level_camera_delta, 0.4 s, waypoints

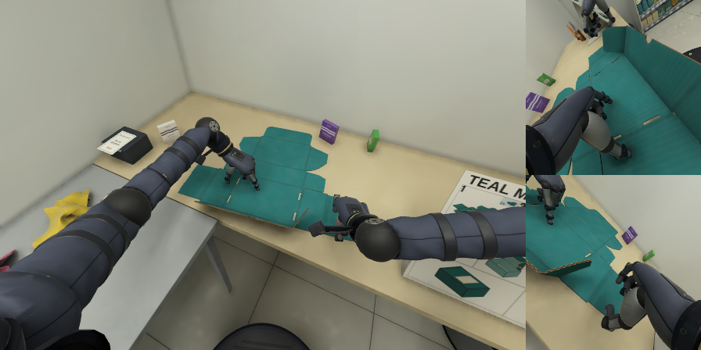R 201 542 300, 2 99 15, 10 -15 98, 28, tips 16 17 107, 16 77 107, 6 44 74, -10 40 66, -22 39 60. L -68 590 473, 0 100 -5, -96 1 27, 66, tips 16 10 123, 15 -99 126, 6 -44 74, -10 -40 66, -21 -39 60. Base. Head 6 49. Camera 604, 0 75 66, 100 0 0

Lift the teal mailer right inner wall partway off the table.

R544539483495516500501t500499500i500500500m500500500r500500500l500500500 L496518496498500502485t503497501i502508502m500500500r500500500l500500500 B500500500 E499499
